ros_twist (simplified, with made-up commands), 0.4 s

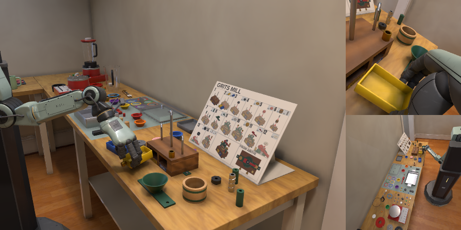R 457 433 828, -2 17 -99, 99 13 0, 51, tips 20 20 149, 30 90 150, 8 90 150, -14 52 67. Base. Camera 1338 45 1327, -79 52 -33, 55 84 0

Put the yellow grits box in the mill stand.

twist: {linear: {x: 0.000, y: 0.011, z: -0.017}, angular: {x: 0.01, y: 0.00, z: 0.00}}
gripper: {position: 0.036}
thumb: {thumb_x: 0.000, thumb_y: 0.000, thumb_z: 0.000}
index: {index_x: 0.000, index_y: 0.000, index_z: 0.000}
middle: {middle_x: 0.000, middle_y: 0.000, middle_z: 0.000}
ring: {ring_x: 0.000, ring_y: 0.000, ring_z: 0.000}
cmd_vel: {linear: {x: 0.000, y: 0.000}, angular: {z: 0.000}}
